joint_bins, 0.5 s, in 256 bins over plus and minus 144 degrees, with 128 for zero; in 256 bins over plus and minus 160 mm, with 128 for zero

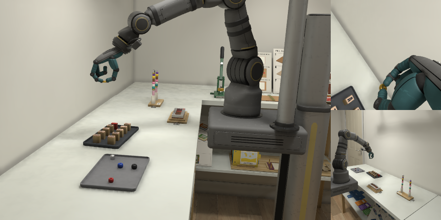R joints -44 13 -20 103 -4 29 14, 505 210 999, 0 1 -100, 97 25 0, 2, tips 15 29 90, 16 49 92, 5 38 52. Torso joints 516. Base. Camera 182 1262 1174, 12 -97 -23, -99 -13 3

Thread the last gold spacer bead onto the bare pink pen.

144 130 129 125 139 129 112 0 128 128 128 128 128 128 128 128 128 128 128 128 128
